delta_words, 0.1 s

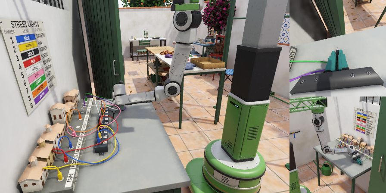R -208 528 1244, -16 60 78, 99 5 16, 11. Base. Camera 562, -1 38 92, 100 3 0

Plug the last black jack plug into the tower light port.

R right 50 up 21 away 2 tipnear 3 cw 1 tipleft 4 close 11 B500500500
